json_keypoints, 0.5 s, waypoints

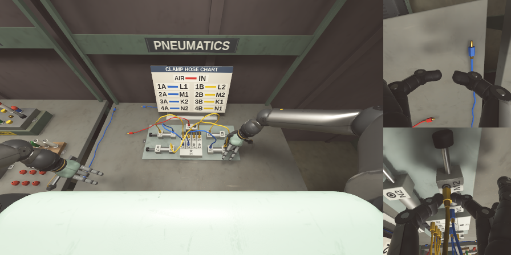R 459 -215 85, 1 34 -94, -100 9 2, 8, tips 0 -14 144, 23 83 143, 0 12 146, -23 84 143. L 283 580 109, -1 1 -100, 25 97 1, 15, tips 0 17 129, 23 -102 129, 0 -16 131, -23 -102 130. Base. Head 0 57. Camera 124 1 818, 54 0 -84, 0 -100 0
{"right": {"points": [458.0, -255.3, 197.8, 472.9, -216.3, 84.4, 445.2, -213.8, 85.1], "thumb": [0.0, -14.0, 143.9], "index": [23.0, 82.9, 143.2], "middle": [0.0, 11.6, 145.7], "ring": [-23.0, 84.4, 142.9]}, "left": {"points": [284.6, 578.8, 229.3, 287.6, 597.1, 109.4, 278.8, 563.2, 109.2], "thumb": [0.0, 17.2, 128.8], "index": [23.0, -101.9, 129.5], "middle": [0.0, -15.5, 130.6], "ring": [-23.0, -102.3, 129.5]}, "base": [0.0, 0.0, 0.000], "head": [0.000, 0.999]}

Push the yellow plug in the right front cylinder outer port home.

{"right": {"points": [457.2, -255.6, 186.8, 468.2, -216.2, 73.5, 448.3, -214.4, 74.0], "thumb": [0.0, 11.8, 130.0], "index": [23.0, 81.4, 144.0], "middle": [0.0, -26.4, 120.7], "ring": [-23.0, 89.7, 139.4]}, "left": {"points": [284.2, 579.1, 229.3, 287.2, 597.2, 109.4, 278.4, 563.5, 109.2], "thumb": [0.0, 17.0, 128.7], "index": [23.0, -101.3, 129.9], "middle": [0.0, -15.5, 130.9], "ring": [-23.0, -101.7, 130.3]}, "base": [0.0, -0.1, 0.000]}
